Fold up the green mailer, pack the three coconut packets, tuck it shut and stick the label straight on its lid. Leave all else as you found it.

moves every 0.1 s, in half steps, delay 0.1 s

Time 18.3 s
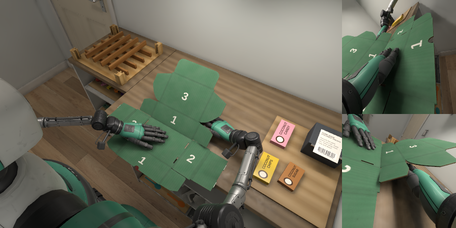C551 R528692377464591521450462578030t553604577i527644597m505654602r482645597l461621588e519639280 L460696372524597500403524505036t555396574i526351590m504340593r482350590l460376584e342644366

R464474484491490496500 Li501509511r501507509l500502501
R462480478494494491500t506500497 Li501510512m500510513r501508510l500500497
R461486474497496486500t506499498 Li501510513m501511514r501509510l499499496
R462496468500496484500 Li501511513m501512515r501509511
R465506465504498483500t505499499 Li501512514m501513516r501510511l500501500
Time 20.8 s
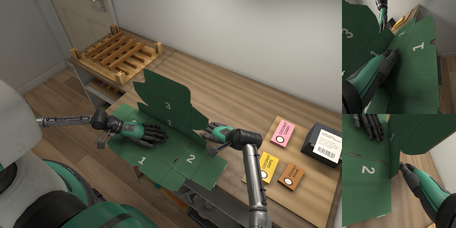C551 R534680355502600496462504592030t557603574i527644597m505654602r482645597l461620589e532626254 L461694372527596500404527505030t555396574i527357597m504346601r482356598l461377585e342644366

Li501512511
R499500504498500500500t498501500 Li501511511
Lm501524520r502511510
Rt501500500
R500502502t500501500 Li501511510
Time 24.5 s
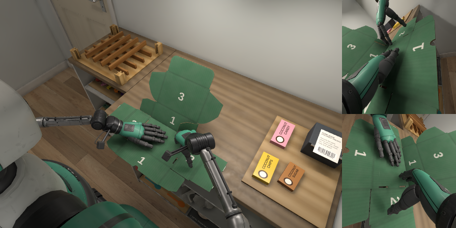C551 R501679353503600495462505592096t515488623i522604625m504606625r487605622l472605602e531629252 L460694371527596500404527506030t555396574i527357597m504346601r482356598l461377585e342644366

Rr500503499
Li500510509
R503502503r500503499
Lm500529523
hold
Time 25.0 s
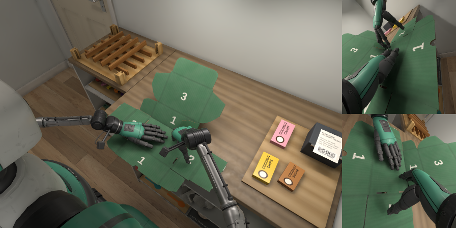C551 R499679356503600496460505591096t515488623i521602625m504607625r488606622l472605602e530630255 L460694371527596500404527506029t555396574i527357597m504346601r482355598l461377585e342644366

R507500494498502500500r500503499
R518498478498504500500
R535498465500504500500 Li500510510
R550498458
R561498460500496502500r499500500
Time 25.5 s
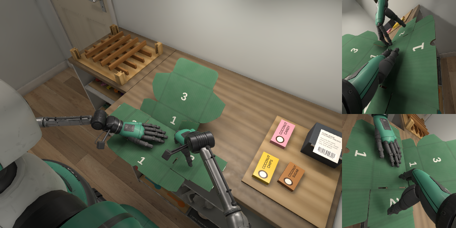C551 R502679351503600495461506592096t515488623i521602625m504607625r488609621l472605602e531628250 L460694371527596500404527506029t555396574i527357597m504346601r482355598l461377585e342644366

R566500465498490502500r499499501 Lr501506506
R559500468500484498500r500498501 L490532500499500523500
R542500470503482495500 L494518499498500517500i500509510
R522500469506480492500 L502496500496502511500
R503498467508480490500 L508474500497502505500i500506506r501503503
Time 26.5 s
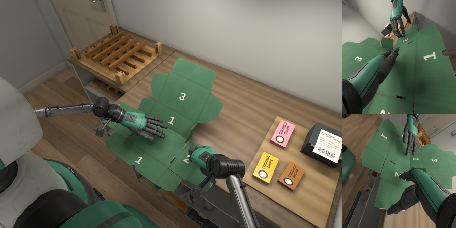C551 R517678333514599509438501579096t515488623i521602625m504607625r488607622l472605602e531615228 L463682375521598498404521519012t555396574i527362603m504376624r483356599l461377585e347640374

R497500476508486492500 L497456540507540531500m500480485
R497500484505492495500 L497472525504524520500m500489490
L498488509502510508500m500493492
Lm500494494
hold
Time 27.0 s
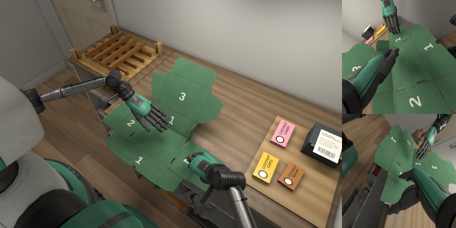C551 R516677328518597517431501572096t515488623i521602625m504607625r488607622l472605602e529609223 L461673384499600501412499547027t555396574i527357597m504350606r482355598l461377585e361635383

hold
hold
hold
R500498498
hold
hold
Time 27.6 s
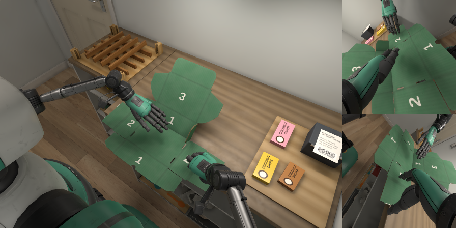C551 R516677328518597517431501572096t515488623i521602625m504607625r488607622l472605602e529609223 L461673384499600501412499547030t555396574i527357597m504346602r482355598l461377585e361635383

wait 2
B496500501
B484500502
L498498498 B468500504
B454501505
B447501506
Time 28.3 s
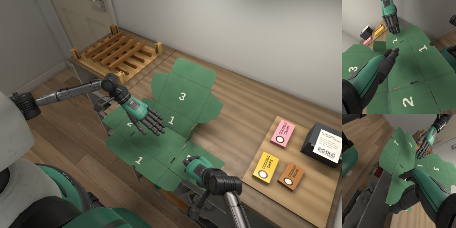C551 R511678323518597516430501572096t515488623i521602625m504607625r488607622l472605602e526609218 L456674379498600500411498546030t555396574i527357597m504346602r482355598l461377585e356635377

B448500506
B456500505
B470500504
B486500502
hold
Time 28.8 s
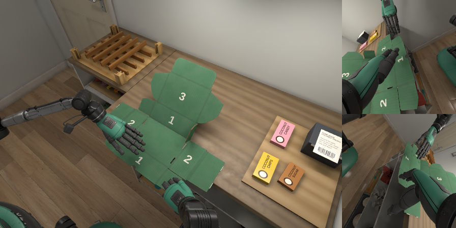C551 R495677304518597518429501571096t515488623i521602625m504607625r488607622l472605602e512609201 L439672359499600501410499544030t555396574i527357597m504346602r482355598l461377585e339635357

R506504507
hold
hold
hold
hold
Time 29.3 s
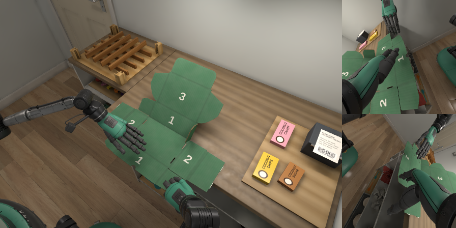C551 R496677305518597517429501571096t515488623i521602625m504607625r488607622l472605602e512609201 L440673360499600501410499544030t555396574i527357597m504346602r482355598l461377585e339635356

hold
hold
hold
hold
hold
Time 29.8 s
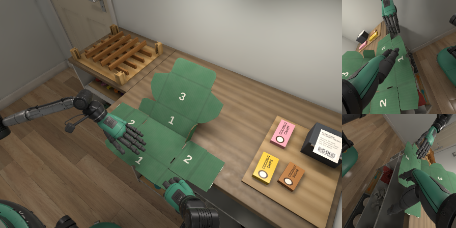C551 R496677305518597517429501571096t515488623i521602625m504607625r488607622l472605602e512609201 L440673360499600501410499544030t555396574i527357597m504346602r482355598l461377585e339635356

Lt507505503i499503504m500502502
Lt522526516i498509510m500507507r501504504l500501501
Lt518555534i496524520m500522516r502515513l502503504
Lt489580545i495533523m500535519r504521517l506510511
Lt444588533i497523515m500532514r504523515l510517515
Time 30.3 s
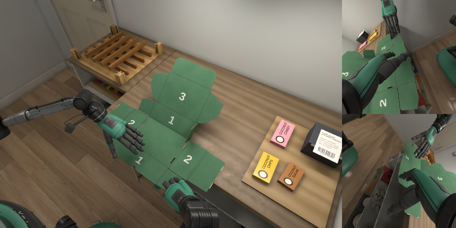C551 R496677305518597517429501571096t515488623i521602625m504607625r488607622l472605602e512609201 L440673360499600501410499544051t577434600i523374613m504362615r484365607l462379588e339635356

Lt443563515m500519506r502516509l508512510
Lt467531500i500506502m500512502r501514506l504505504
Lt491513497r501511504l502503502
Lt494505498
Lr500503501
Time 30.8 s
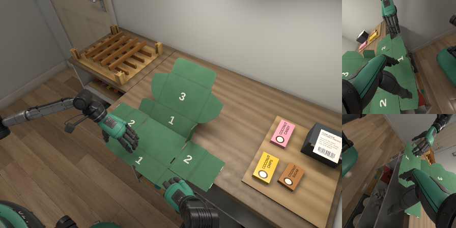C551 R496677305518597517429501571096t515488623i521602625m504607625r488607622l472605602e512609201 L440673360499600501410499544096t520511623i521398625m504393625r487392621l471394601e339635356

hold
Ll500501501
hold
Ll500500501
hold
hold
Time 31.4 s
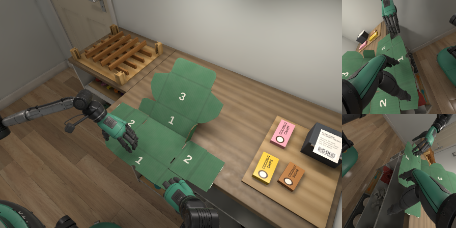C551 R496677305518597517429501571096t515488623i521603625m504607625r488607622l472605602e512609201 L440673360499600501410499544096t515512623i521398626m504393625r487393622l472397603e339635356

hold
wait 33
R459522493516496490500 L528506535500502500500
R421542487531492483500 L552514568500504500500
R415544488533492482500 L557516571500504500500
R430538497529494485500 L546514559
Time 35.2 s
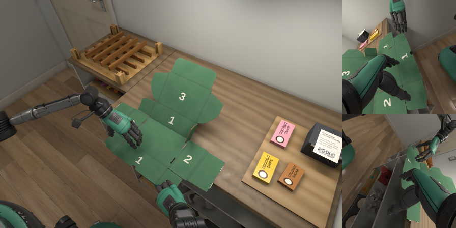C551 R489682304524593528428498569096t515488623i521604625m504607625r488607622l472605602e511608198 L445674367499600500411499546096t515512623i521398625m504393625r487393622l472397603e346636357

R439536501528496486500e486542491 L541512554502504500500
R441540509529496483500e473572488 L538512551
R442546517531500483500e451602482 L535512546502502500500
R448552526531502481500 L532514540
R457560536525502484500 L520520526500502500500
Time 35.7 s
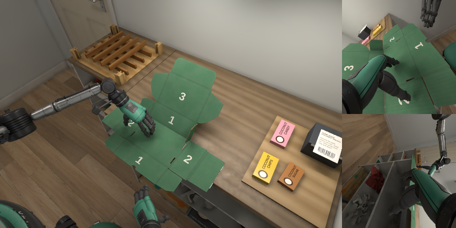C551 R472692307535578552425490565096t515488623i521604625m504607625r488607622l472605602e505623195 L456678382499600501412499548096t515512623i521398625m504393625r487393622l472397603e363634359

R466564549518502488500 L508524510
R484548559510502492500 L500522502i500496499
R504524563 L498524500
R513502557 Lm499499501
R510486547
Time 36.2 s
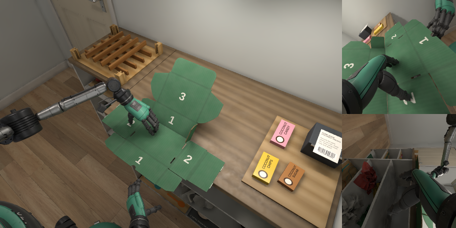C551 R466704320543566561425488565096t515488623i521604625m504607625r488607622l472605602e490647200 L459681385501600500413501549096t515512623i521395624m505394624r487393622l472397603e368634358

R503472532 Lm498499502
R495460522498500502500
R498450517493500506500 Lm497499502
R503448514488498509500 L498522500t500499500
R509446514482498510500 Lm498499502
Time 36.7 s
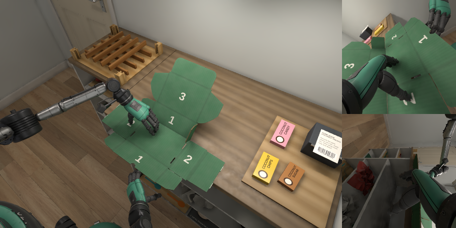C551 R466696328542568560425488566096t515488623i521604625m504607625r488607622l474604603e496646208 L459681385502600500413502549096t515513623i521394624m504394625r487393622l472397603e368634358

R512446516478498513500l497502499 Lt500498501
R517446519475498516500l496502499 Lm498498502
R521448522473498518500 Lt500498500
R524450525473498518500l496502499
R527454529473500518500 L498522500t500500499
